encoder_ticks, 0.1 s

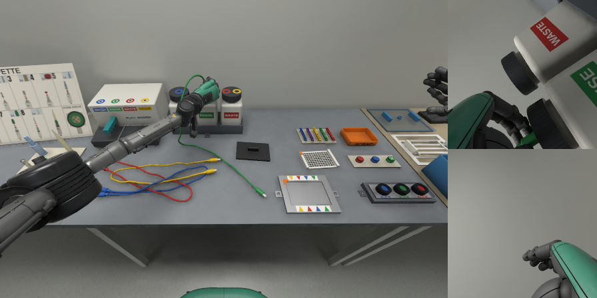R joints 6 26 44 97 -71 60 -167, 466 -456 365, 50 86 8, 82 -50 29, 96, tips 15 -12 123, 21 106 124, 4 106 125, -13 107 122, -28 104 102. L joints 63 17 -68 55 -51 -14 25, 774 74 211, 96 29 -7, -29 96 -2, 6, tips 14 -38 123, 24 -60 126, 5 -57 125, -10 -43 56, -22 -42 51. Torso joints 310. Base. Head 0 43. Camera 104 -2 567, 69 0 -73, 0 -100 0
2121,2348,2553,3152,1241,2732,146,96,15,-12,123,21,106,124,4,106,125,-13,107,122,-28,104,102,2760,2241,1277,2670,1467,1883,2332,6,14,-38,123,24,-60,126,5,-57,125,-10,-43,56,-22,-42,51,310,0,0,2048,2049,2541

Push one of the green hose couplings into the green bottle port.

2126,2351,2545,3150,1237,2727,148,96,15,-12,123,21,106,124,4,106,125,-13,107,122,-28,104,102,2742,2230,1298,2637,1419,1905,2361,0,25,-89,85,17,-28,109,4,-29,107,-10,-44,56,-21,-42,51,309,0,0,2048,2049,2540
